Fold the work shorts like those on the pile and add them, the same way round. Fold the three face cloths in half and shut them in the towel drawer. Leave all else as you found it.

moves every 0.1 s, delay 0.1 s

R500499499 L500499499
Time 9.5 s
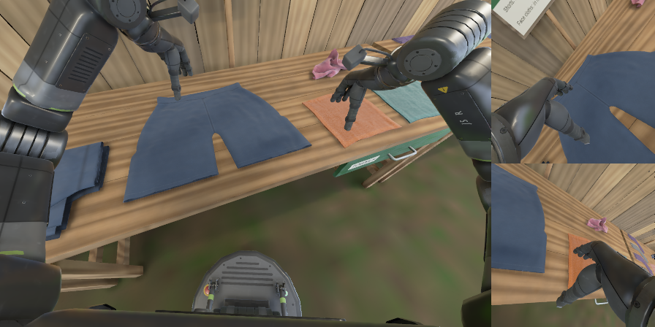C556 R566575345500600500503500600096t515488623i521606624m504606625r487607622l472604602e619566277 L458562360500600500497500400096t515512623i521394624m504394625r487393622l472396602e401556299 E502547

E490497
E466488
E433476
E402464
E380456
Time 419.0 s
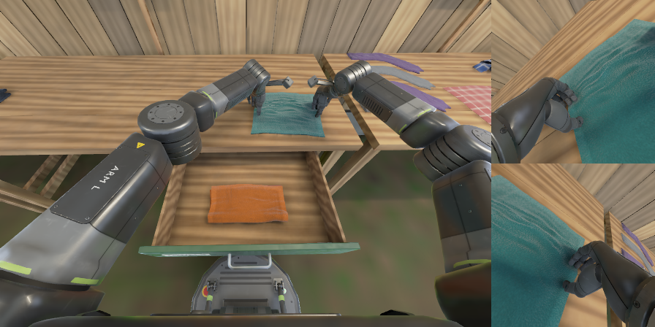C556 R574613395499600501507499600035t515519624i521569625m504570625r487569621l473571609e601563296 L515613398504600503491504400033t515479625i521431625m504431625r488431622l472431609e466558307 E500547

Rt500506500i500495500m500496500r500495500l500495500 Lt500495500i500505500m500505500r500505500l500505500
Rt500506500i500494500m500496501r500495500l500495500 L499502499i500505500m500505500r500505500l500505500
Rt500506500i500494500m500496501r500495500l500495500 Lt500496500i500505500m500505500r500505500l500505500
Rt501507500i500494500m500495500r500495500l500495500 Lt500495500i500505500m500505500r500505500l500505500
Rt501507500i500493500m500494500r500495500l500495500 Lt500495500i500506500m500506500r500505500l500505500
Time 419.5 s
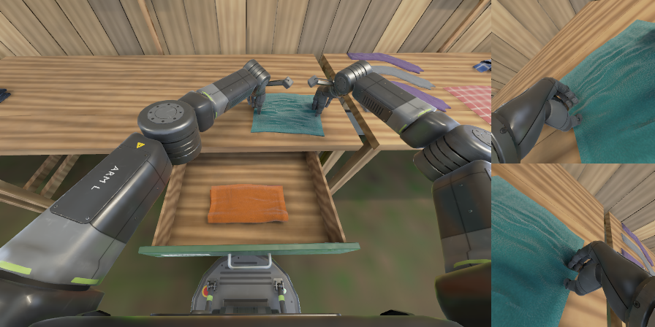C556 R574613395499600501507499600023t514525625i521561626m504563626r487561621l473563609e601563296 L515613398504600504491504400021t515473624i521437626m504438626r488439622l472438609e466558307 E500547

Rt500507500i500493500m500495500r500495500l500495500 L498503498t500494500i500506500m500506500r500505500l500505500
Rt500507499i500493499m500495500r500495500l500495500 Lt500495500i500506500m500506500r500505500l500505500
Rt500508500i500492499m500494500r500495500l500495500 Lt500494500i500507500m500506500r500505500l500505500
Rt500508500i500493499m500495500r500495500l500495500 Lt500493499i500507499m500506499r500505500l500505500
Ri500494499m500495500r500495500l500495500 Lt500497499i500508498m500507499r500505500l501505500
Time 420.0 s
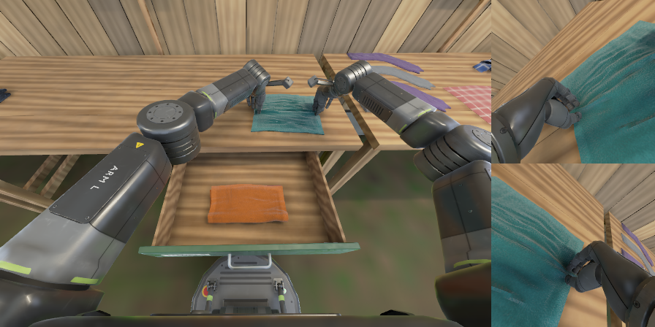C556 R574613395499600501507499600006t515532625i521552626m504554626r487553622l472554609e601563296 L515612398504600504491504400008t515469625i521445627m504446626r488447622l472447609e465558307 E500547

Rt500503499m500494500r500495500l500495500 Lt500495499i500504499m500505499r500505500
Ri499497499m500494499 Lt501480494i499511496m500505497
Rt501515496i499494498m500497498 Lt503465486i498518492m501508495l500501500
Rt503530489i498486494m501495496 L498503498t506455477i497524488m501511493
Rt505543480i497479490m501492494 L498503499t506456477
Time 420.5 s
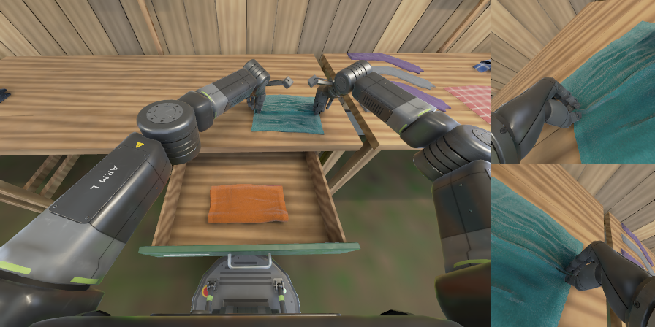C556 R574613395499600501507499600003t515532626i521550626m504550626r487547622l472549609e601563296 L515612398504600504491504400004t515468625i521450626m504449626r488453622l473451609e465558307 E500547

Rt506545476i496477488m501489494
R499502499 Lt506456477m503512494
Li497524488
Lm503513494
R500503499
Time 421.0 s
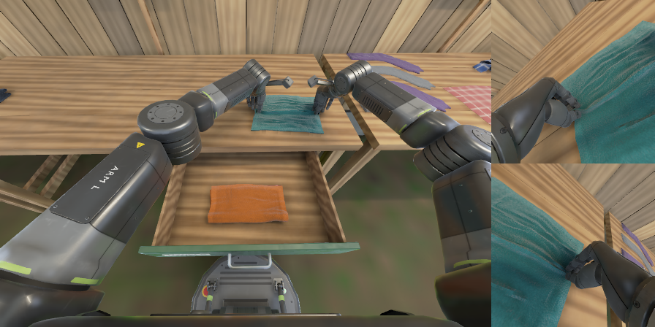C556 R574613395499600501507499600000t515537625i522551626m505552626r487547622l472549609e601563296 L515612398504600504491504400002t516466625i521450626m504448626r488453622l472451609e466558307 E500547

Rt505543476i496475487 L498503498
Lt506455477
L498503499
Rm500488493
R500502499
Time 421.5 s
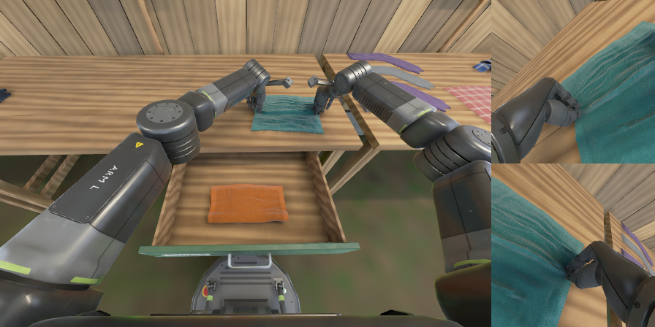C556 R574613395499600501507499600000t515537625i522551626m505552626r487547622l472549609e601563296 L515612398504600504491504400001t515466625i521450626m501450626r488453622l472451609e465558307 E500547

hold
Rm503490495 L498503499500500500500
R500503499
hold
hold
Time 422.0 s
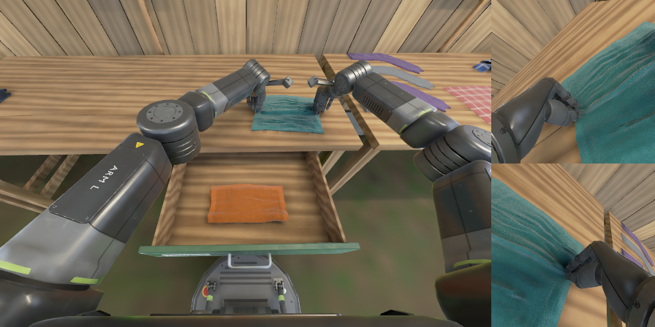C556 R574613395499600501507499600000t516538625i522551626m502549625r487547622l472549609e601563296 L515612398504600504491504401001t515466625i521450626m501450626r488453622l472451609e465558307 E500547

Rt505543476
hold
hold
Rm503490495
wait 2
R500496499 L498496499
R500490499 L498489498499499501500
R499481498 L498480498m504513493
R498473497501499499500m503490495 L499473496499498502500t505456476i497525487m504514493
R498470495 L497470495
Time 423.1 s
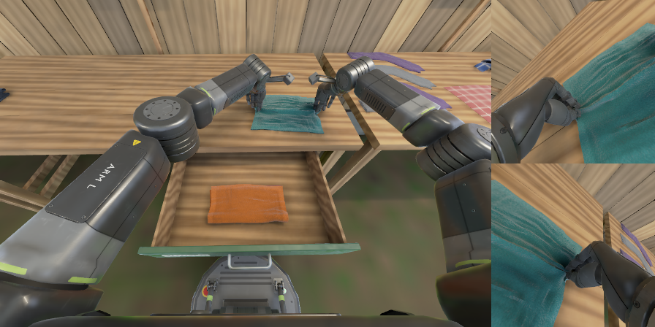C556 R574608394500600501507499600000t516539625i522552626m502549625r487547622l472549609e602561295 L515607397503600503492503400000t516465625i521449626m502450626r488453622l472451609e464554306 E500547

R498470495 L498471494499498502500
R498473496500499500500 L496472495
R497473496 L498473494499499501500
R497473495 L496473493
R497473493e501486500 L495473492
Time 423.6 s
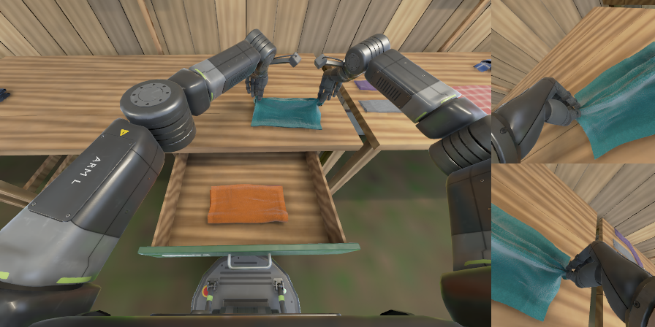C556 R574596393500600502505498600000t516539625i522552626m502548625r487547622l472549609e603557295 L514595396500600502494502400000t516465625i521449626m502450626r488453622l472451609e464548307 E500547

R496473492 L493473491
R494474491 L492473489
R493476489 L491476487e482485502
R492477487 L490478486
R490480483 L488482482500499500500
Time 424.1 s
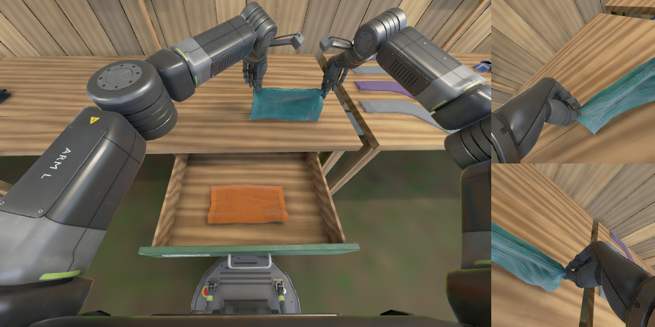C556 R571583389500600502505498600000t516539625i522552626m502548625r487547622l472549609e605550294 L511582391500600502494502400000t516465625i521449626m502450626r488453622l472451609e453539308 E500547

R489483481 L487485479
R488486479500499500500 L486488477
R487489478 L486490476499499500500
R487491477 L486492476
R486492477499499500500 L486493476e477491497
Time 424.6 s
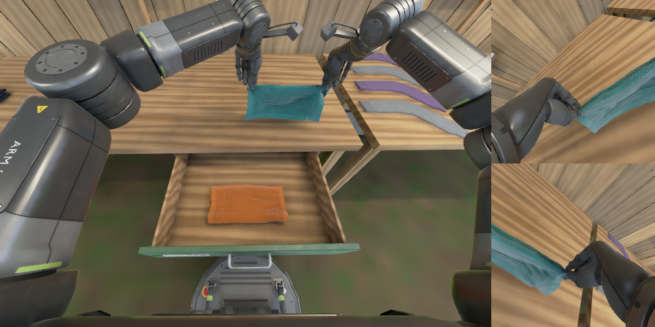C556 R567576381500600502504498600000t516539625i522552626m502548625r487547622l472549609e608549291 L506576382500600502496502400000t516465625i521449626m502450626r488453622l472451609e442536308 E500547

R485494477 L485495477500499500500
R485495477500499499500 L484496476
R484497478e504497496 L484497476
R483498478500499500500e503497497 L483498477499499500500
R482500478e502498498 L483500478
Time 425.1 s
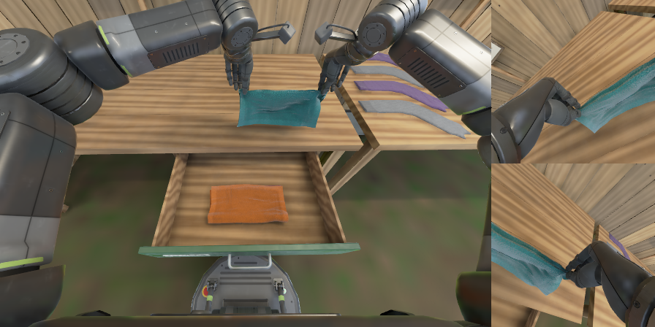C556 R560574370501600502503498600000t516539625i522552626m502548625r487547622l472549609e611548289 L499574371500600502497502400000t516465625i521449626m502450626r488453622l472451609e429533306 E500547

R482501479499499500500 L482500478
R481500480 L482500478500499500500
R481500480500499500500 L481500479
R481500480500499500500 L481501479
R481501480 L481501479
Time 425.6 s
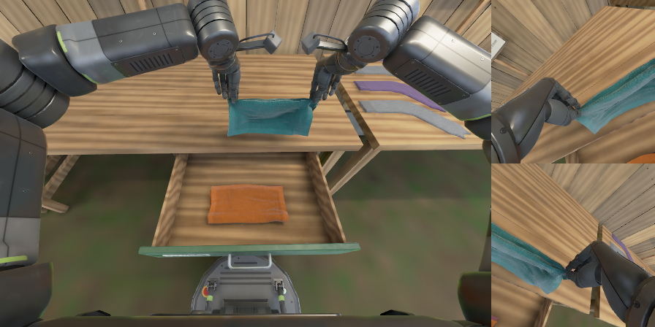C556 R551574360501600502502498600000t516539625i522552626m502548625r487547622l472549609e612547288 L491574360500600502499502400000t515465625i521449626m502450626r488453622l472451609e417532303 E500547

R480502480499499500500 L481501479499499500500
R480502480 L481502479
R481503480500498500500 L482502479
R481504481 L482503479500499500500e481498489
R483507481 L483506480e481500489
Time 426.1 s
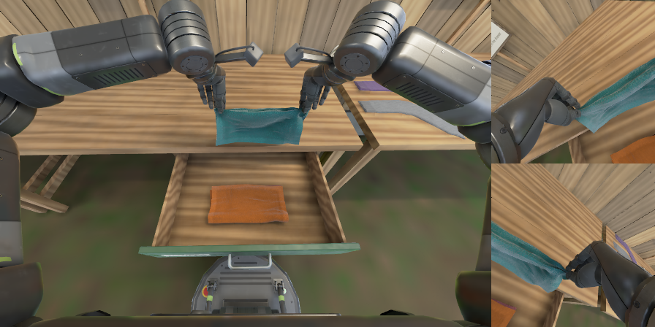C556 R541576349500600502500498600000t516539625i522552626m502548625r487547622l472549609e610548290 L481576349500600501500501400000t515465625i521449626m502450626r488453622l472451609e404533297 E500547

R484510482 L484510481
R486515484 L486515483500499501500
R488518487501499500500e497506502 L487518485
R490521488e499507501 L489520487
R492522489 L491522488501500500500
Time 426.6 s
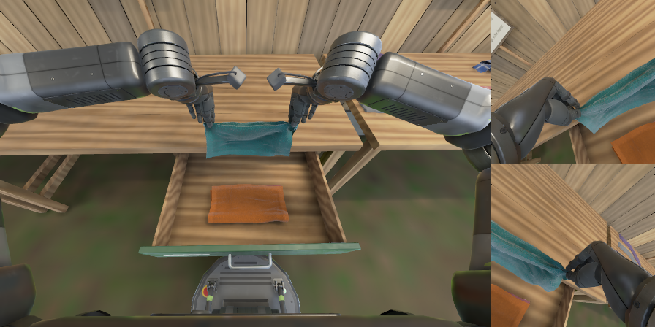C556 R534582342500600502499498600000t516539625i522552626m502548625r487547622l472549609e609550292 L474581342500600502501502400000t515465625i521449626m502450626r488453622l472451609e398535293 E500547

R495524491 L494524490
R498524493501500500500 L497525492501500500500
R500525495 L499526494
R500525495501500500500 L500526495501500500500
R500524496 L500524497
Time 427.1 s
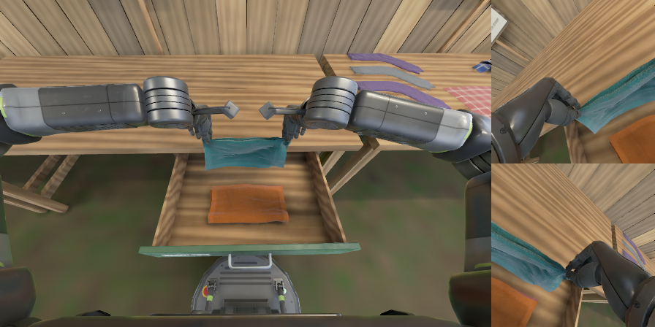C556 R532594339500600504499496600000t516540625i522552626m502548625r487547622l472549609e609556291 L472594338500600503501503400000t515465625i521449626m502450626r488453622l472451609e395542292 E500547

R500521497501500500500 L500521497501500500500e500509501
R501517498 L500516498
R501512499 L500512498
R500506499 L500507499
R500502499
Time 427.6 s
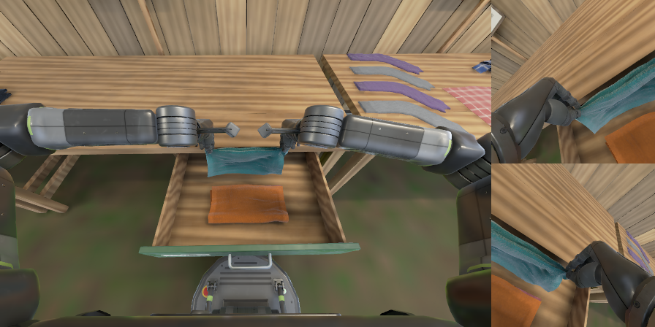C556 R532605338500600505499495600000t516540625i522552626m502548625r487547622l472549609e609562290 L472604337500600504501504400000t515465625i521449626m502450626r488453622l472451609e395547293 E500547

hold
hold
hold
hold
hold
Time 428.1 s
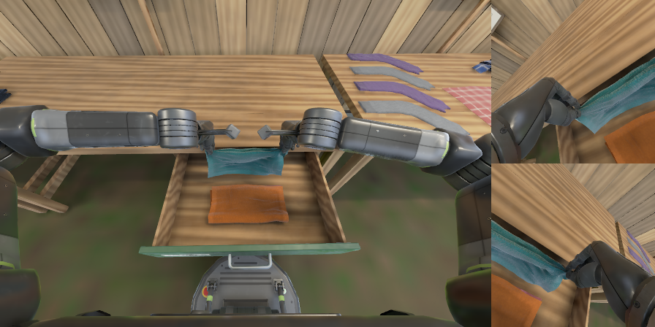C556 R532606338500600505499495600000t516540625i522552626m502548625r487547622l472549609e609562290 L472605337500600504501504400000t515465625i521449626m502450626r488453622l472451609e395548293 E500547

R501498500 L500499500
L500499501
hold
hold
hold
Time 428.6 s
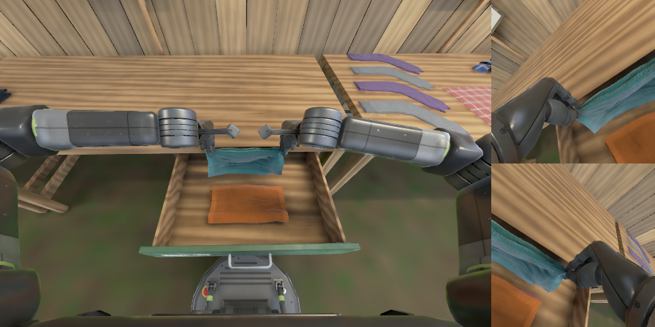C556 R532605338500600505499495600000t516540625i522552626m502548625r487547622l472549609e609562290 L472605337500600504501504400000t515465625i521449626m502450626r488453622l472451609e395548293 E500547

hold
hold
hold
L500499499
hold
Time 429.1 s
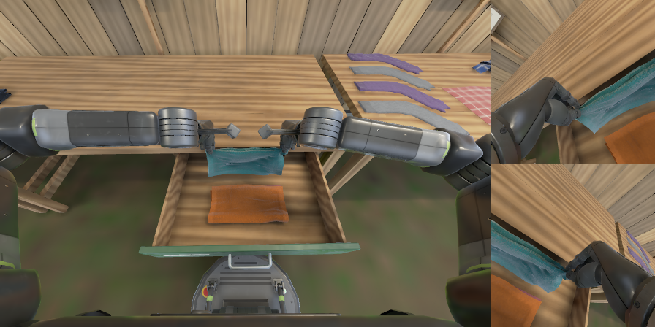C556 R532605338500600505499495600000t516540625i522552626m502548625r487547622l472549609e609562290 L472605337500600504501504400000t515465625i521449626m502450626r488453622l472451609e395548293 E500547

hold
hold
hold
hold
hold
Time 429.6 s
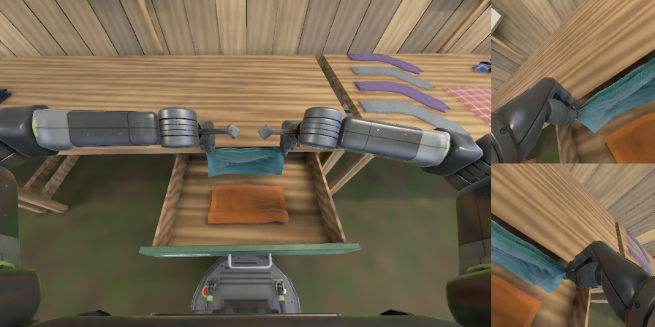C556 R532605338500600505499495600000t516540625i522552626m502548625r487547622l472549609e610562290 L472605337500600504501504400000t515465625i521449626m502450626r488453622l472451609e395548293 E500547

hold
hold
hold
hold
R501500499 L500500499
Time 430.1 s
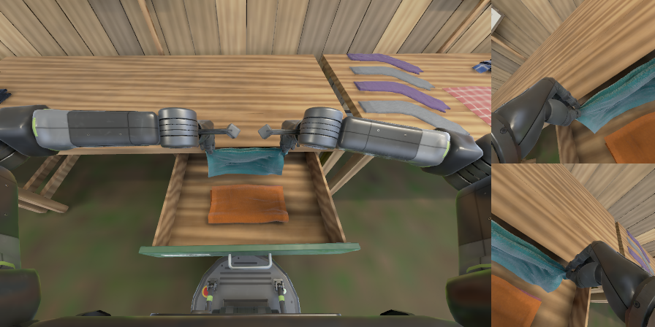C556 R532605338500600505499495600000t516540625i522552626m502548625r487547622l472549609e609562290 L472605337500600504501504400000t515465625i521449626m502450626r488453622l472451609e395548293 E500547

R501503498 L500503498
R501508497501500500500 L501508496501500500500
R501513495 L502513494
R501515492e503505497 L502516492
R501515489 L501515490
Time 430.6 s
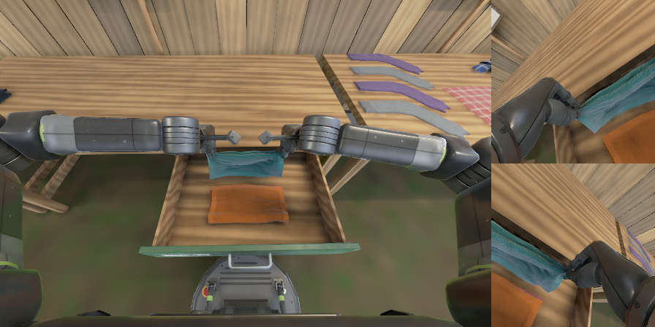C556 R533609337500600505499495600000t516540625i522552626m502548625r487547622l472549609e610564289 L472609336500600505501505400000t515465625i521449626m502450626r488453622l472451609e395550293 E500547

R500512486 L501513487501499500500
R500508483 L500509483
R500505480 L500506480e499503499
R500503480501500500500 L500504480e498502499
R500503480 L500504480e500502500
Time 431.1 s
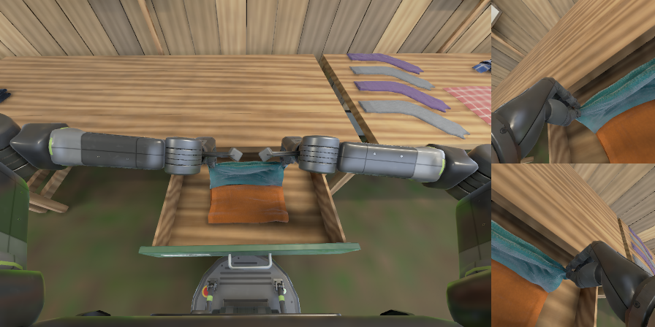C556 R533615329500600506499494600000t516540625i522552626m502548625r487547622l472549609e611566287 L473614329500600506502506400000t515465625i521449626m502450626r488453622l472451609e395554293 E500547

R500505481 L500505480500500500500
R500507481 L500505481501500500500
R500509481500499500500 L500508481
R500509482 L500510482
R500510483501500500500 L500511483
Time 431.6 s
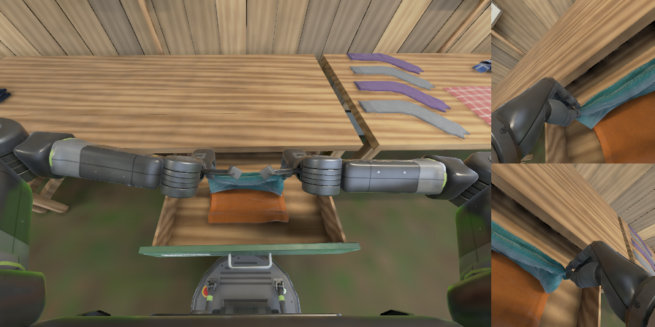C556 R533618320500600507498493600000t516540625i522552626m502548625r487547622l472549609e613569285 L473618320500600507502507400000t515465625i521449626m502450626r488453622l472451609e395556293 E500547

R500511484 L500511484501500500500
R500512484 L500512484
R500512485e500507497 L500512484e504509501
R500512485501500500500e500506497 L500512484e504509501
R500512484 L500512484501500500500e504510501
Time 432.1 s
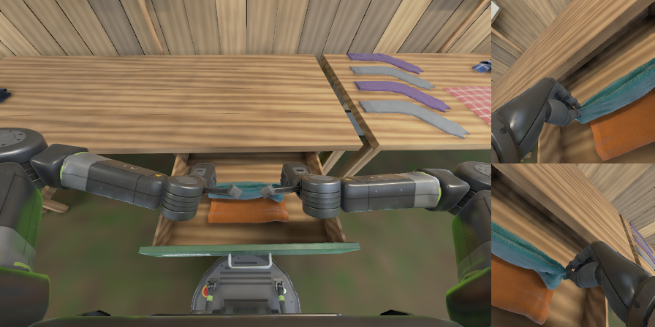C556 R533625312500600508499492600000t516540625i522552626m502548625r487547622l472549609e613574283 L473625311500600508502508400000t515465625i521449626m502450626r488453622l472451609e397562294 E500547

R500512483 L500513484
R500512484 L500512484501500500500
R500512485501500500500 L500512484
R500513485 L500513484501500500500
R500513485501500500500 L500513485
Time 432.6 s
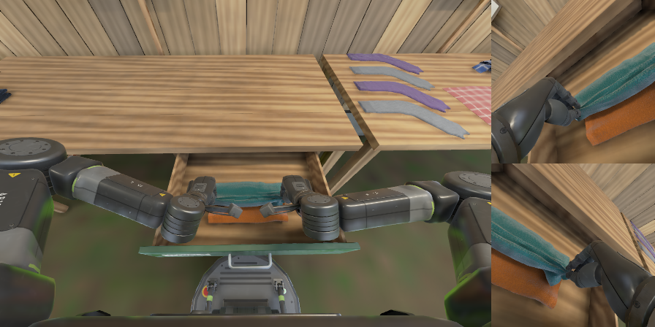C556 R533631305500600509499491600000t516540625i522552626m502548625r487547622l472549609e613580281 L473631304500600510502510400000t515465625i521449626m502450626r488453622l472451609e399569293 E500547

R500513485 L500513485
R500512486501500500500 L500512487501500500500
R500511488 L500511487e506511501
R500508490 L500509490e505508501
R500506492 L500507492e504506500
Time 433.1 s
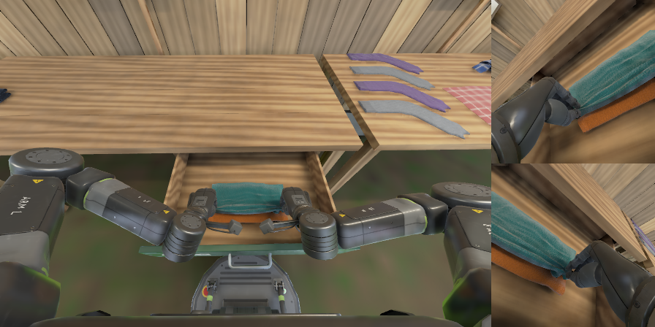C556 R533637298500599510499490599000t516540625i522552626m502548625r487547622l472549609e612585278 L473637298500599511502511401000t515465625i521449626m502450627r488453622l472451609e401575293 E500547

R500503496
R500501498
hold
hold
B497500500
B491500500
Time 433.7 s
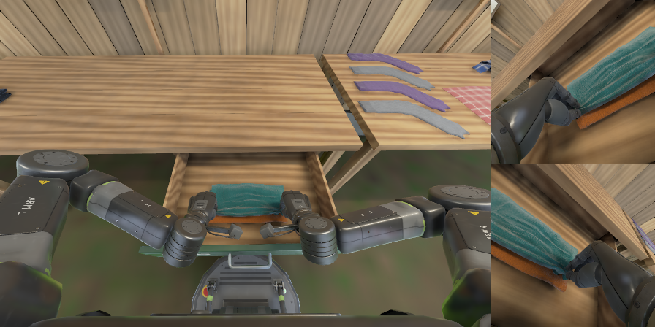C556 R533639298500599510499490599000t516540625i522552626m502548625r487547622l472549609e612586278 L473639297500599511502511401000t515465625i521449626m502450627r488453622l472451609e401576293 E500547

B486500500
L500498497501500500500 B489500500
hold
hold
R500501503500500500500
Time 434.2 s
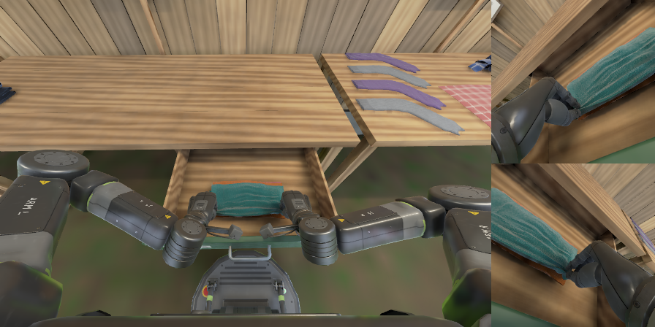C556 R533638298500599511499489599000t516540625i522552626m502548625r487547622l472549609e612586280 L473638297500599512502512401000t515464625i521449626m502450627r488453622l472451609e401577295 E500547

hold
hold
hold
hold
hold
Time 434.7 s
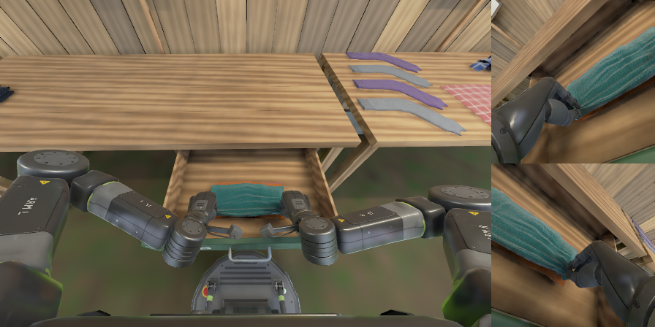C556 R533639298500599511499489599000t516540625i522552626m502548625r487547622l472549609e612586278 L473639297500599511502511401000t515465625i521449626m502450627r488453622l472451609e401576293 E500547

R500498499 L500499499
Rt504534483i497480491m503495497r500504501l499504501 L500498499499500500500t504463482i498519491m502509494r499496501l499496501
R500498499499500500500t501509495i499500499m501509500r499514501l496514502 L500498498498500500500t501487494i500499498m501491499r499482502l497485502
R499498499498500500500t499483500i499518501m499526502r498529502l499524501 L500498499498500500500t500513500i500479500m501478501r498471502l499473501
R500498499497500500500t499474500i499522499m500522500r500522500l501521500 L500498499498500500500t500522500i500475499m502476499r500478500l500478500
Rt500471500i499521498m501516499r502512499l502514499 L500498499498500500500t500526500i499476498m502481498r502490498
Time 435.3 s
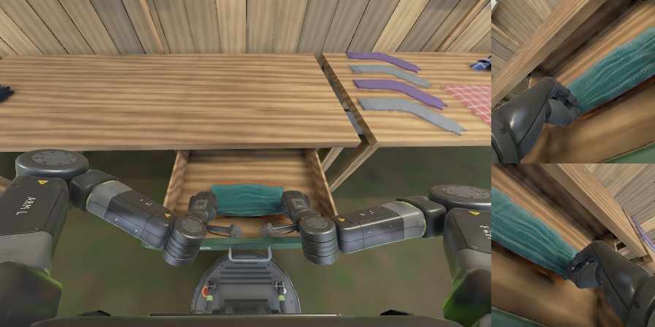C556 R533638297500600509499491600003t515540623i522558627m503558625r486561623l470562611e612585278 L473638296500600509502509400006t515463624i521443626m503441626r486437624l470437611e401576293 E500547

R500499499498500500500t500486500i500512498m502509499r502507498l502508499 L499498499497500500500t500513499i500489499m501491498r502494498l502493498
R500499499497500500500t500497500i500504499l501506499 Lt500503500i500498500m500497500l502495499
R500498499 L499498499498500500500t500498500l501496499
R501498500498500499500t500502500m500501500 L500498499497500500500
R501497500497500500500 L499498500496500500500
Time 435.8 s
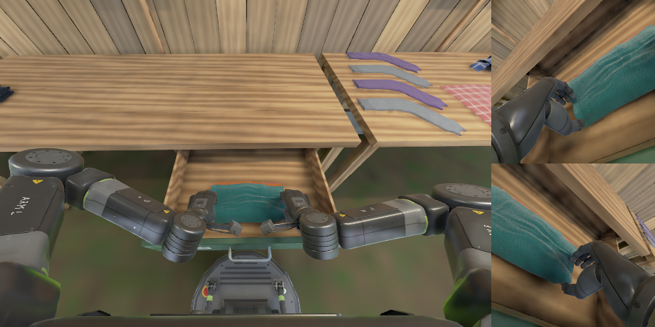C556 R533638297500600505499495600047t515515624i521578625m504577625r488578622l473579610e613584278 L473638296500600505502505400047t515485624i521422625m504422625r488423622l473421610e400575293 E500547

R501496500495500500500 L499497501496500500500
R501494501495500500500 L498494502496500500500
R501492502495500500500 L499491502495500500500
R501488504495500500500 L499488504495500500500
R501485506495500500500 L499485506495500500500
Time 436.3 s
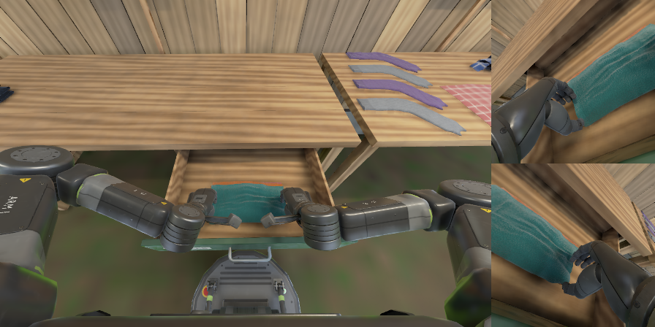C556 R534636297500600498499502600046t515516624i521578625m504577625r488578622l473580610e613582279 L473636297500600498502498400046t515484624i521423625m504423625r488422622l472420609e398572292 E500547

R501482511496500500500 L498482511496500499500e492479500
R502480517497500500500 L497480517497500500500
R502477524e503479507 L497477523
R502475528 L497475527
R502475529502500500500 L497475529502500500500
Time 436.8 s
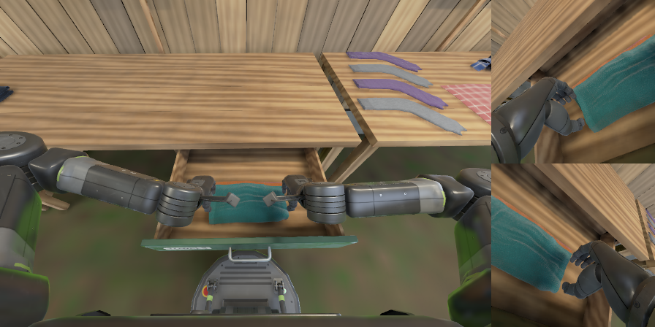C556 R535627304500600491499509600046t515516624i521578625m504577625r488578622l473580610e615574281 L472627303500600491501491400046t515484624i521423625m504423625r488422622l472420609e395562292 E500547

R502476527504500500500 L497477528504500500500
R502480523504500500500 L498480524504500500500
R501485518503500500500 L499485518503500500500
R500491510 L500491510
hold
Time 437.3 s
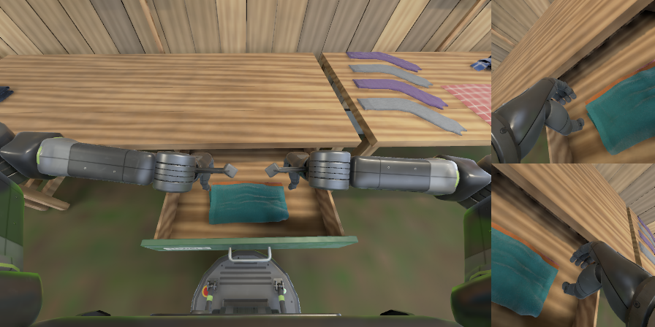C556 R536617317500600495499505600046t515516624i521578625m504577625r488578622l473580610e615568283 L471617316500600495501495400046t515484624i521423625m504423625r488422622l472420609e392555291 E500547

R500498500501500500500 L500498500
hold
hold
R498504497501500500500 L501504497502500500500
R496508495502500500500 L503508495503500500500e504504503
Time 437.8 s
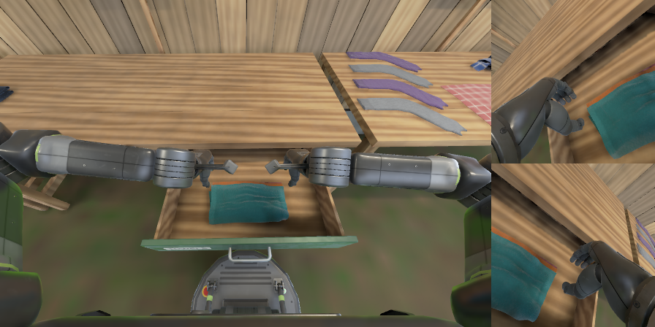C556 R536616318500600497499503600046t515516624i521578625m504577625r488578622l473580610e615567284 L471616317500600496501496400046t515484624i521423625m504423625r488422622l472420609e393555291 E500547

R494513493504500500500 L504513493504500500500
R494515492505500500500 L505516492505500499500
R494517491505500500500 L505518491505500499500
R494518491505500500500e494512501 L504518491505500500500
R494518492505500500500 L503518492505500500500
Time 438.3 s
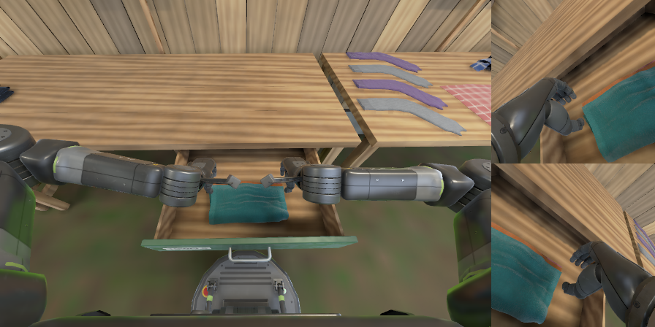C556 R533623316500600503499497600046t515516624i521578625m504577625r488578622l473580610e613573284 L473623315501600503501503400046t515484624i521423625m504423625r488422622l472420609e395560293 E500547

R495518493505500500500 L503519492505500500500
R496519493504500500500 L503519493505500500500e508515502
R497519493504500500500 L503518494504500500500e508514502
R498518494504500500500 L502517495503500500500e506513501
R498516495503500500500 L501516495503500500500e505514500
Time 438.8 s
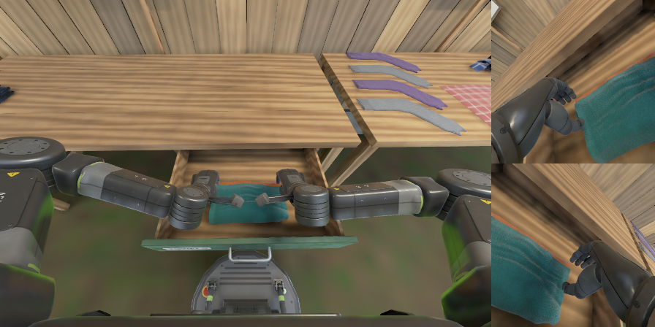C556 R531633313500599510499490599046t515516624i521578625m504577625r488578622l473580610e611580283 L474633312500599511501511401046t515484624i521423625m504423625r488422622l472420609e399568294 E500547

R499512496502500500500 L500513496
R499509497502500500500 L501509497502500500500
R500505498 L500505498
hold
hold
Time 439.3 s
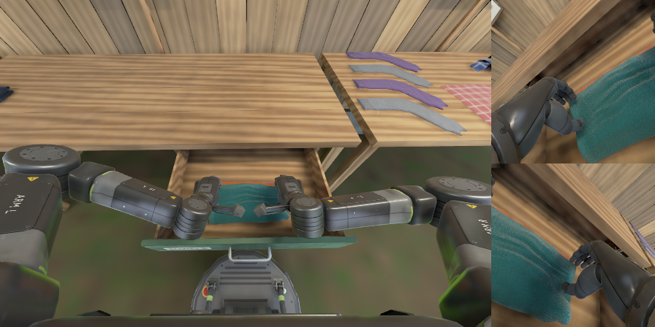C556 R530639311500599514499486599046t515516624i521578625m504577625r488578622l473580610e610584282 L475639310500599514501514401046t515484624i521423625m504423625r488422622l472420609e400573293 E500547

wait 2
R500500499 L500500499
R500501499 L500501499
R500503499 L500502499
R499503500 L500503499
R499503498 L500503498
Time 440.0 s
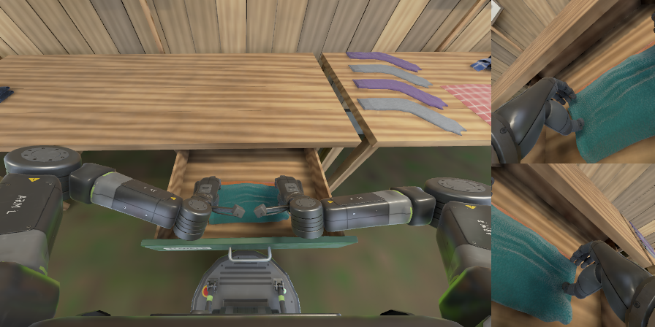C556 R530639311500599514499486599046t515516624i521578625m504577625r488578622l473580610e610584281 L475639310500599514501514401046t515484624i521423625m504423625r488422622l472420609e400573293 E500547

R500502496 L500502496
R500500495499500500500 L500500495
R500499495 L500499495
R500499496 L500499496
R500500497 L500499497
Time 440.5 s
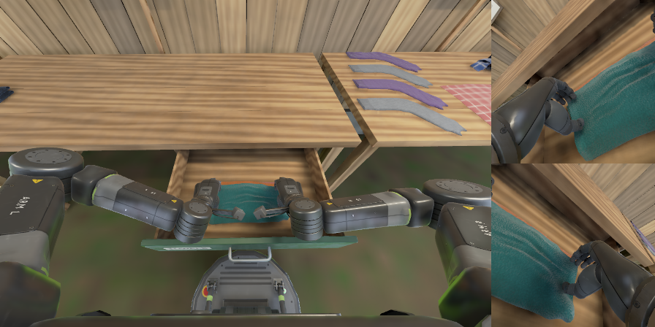C556 R530640310500599513499487599046t515516624i521578625m504577625r488578622l473580610e610585281 L475641309500599514501514401046t515484624i521423625m504423625r488422622l472420609e400575293 E500547

hold
R500499498
hold
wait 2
R500500500 L500500499
R500501500 L500501499
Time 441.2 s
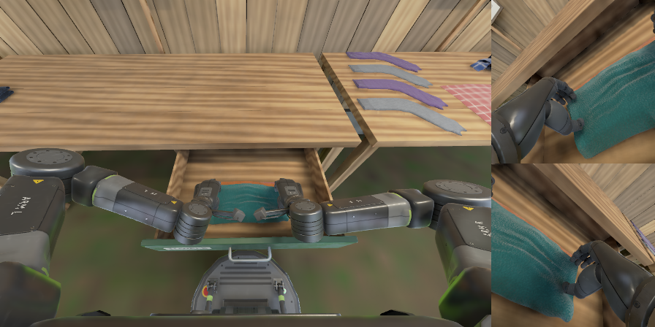C556 R530641309500599513499487599046t515516624i521578625m504577625r488578622l473580610e610585281 L475641308500599514501514401046t515484624i521423625m504423625r488422622l472420609e401575293 E500547

R500502499501499500500 L500503499
R500503498 L500503499
R500502498 L500503497
R500501497 L500501496500500501500
R500500496 L499501495
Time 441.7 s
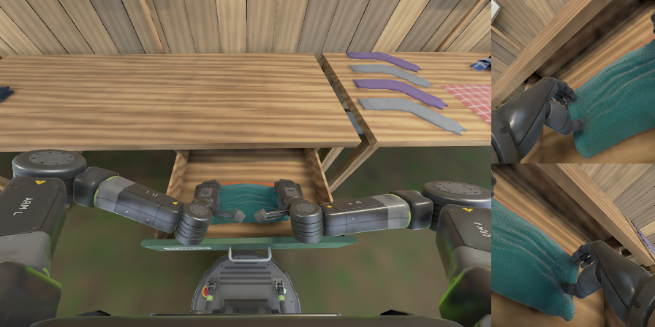C556 R530642309500599514498486599046t515516624i521578625m504577625r488578622l473580610e610586280 L475642308500599514501514401046t515483624i521423625m504423625r488422622l472420609e401576293 E500547

R500500495 L499500496
L500500496
R500499497 L500499497t499501501
hold
Lt499502501
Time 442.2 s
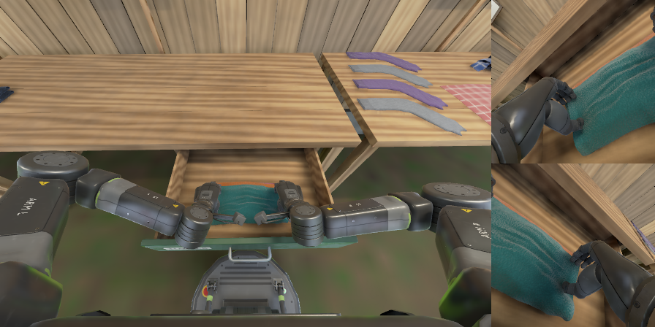C556 R530642308500599514498486599046t515517624i521578625m504577625r488578622l473580610e610587280 L475643307499599514501514401045t515482624i521423625m504423625r488422622l472420609e401577293 E500547

hold
Rt500499501
hold
Lt500502499
Rt499498500
hold
Lt499502500
Lt499502500
Rt499500500l500501500
R500496499t500505499i500496500m500495500r500495500l500497500 L500496499e500495502
R500491499 L500490499500500499500e499492502
